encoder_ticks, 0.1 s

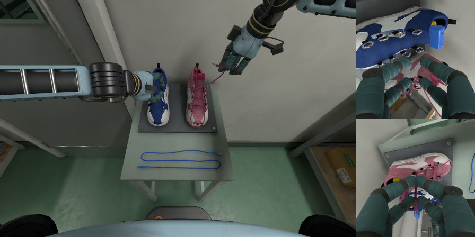R joints 131 40 -126 95 -58 65 55, 548 -158 1062, 19 23 -96, -96 24 -13, 0, tips 19 -6 130, 19 6 130, -19 9 131, -19 -9 131. L joints 104 50 -109 125 -128 51 74, 528 76 992, 62 -34 -70, 69 -17 70, 12, tips 19 14 131, 19 -14 131, -19 -14 131, -19 14 131. Torso joints 682. Base. Head 0 55. Camera 141 0 1371, 56 0 -83, 0 -100 0
3544,2504,614,3125,1392,2783,2668,0,19,-6,130,19,6,130,-19,9,131,-19,-9,131,3236,2619,810,3476,588,2623,2896,12,19,14,131,19,-14,131,-19,-14,131,-19,14,131,682,0,0,2048,2049,2673

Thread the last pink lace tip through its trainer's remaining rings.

3494,2554,608,3149,1289,2764,2684,0,19,-1,128,19,-3,127,-19,-2,126,-19,2,126,3218,2563,831,3432,603,2598,2919,12,19,14,131,19,-14,131,-19,-14,132,-19,14,132,681,0,0,2048,2049,2673
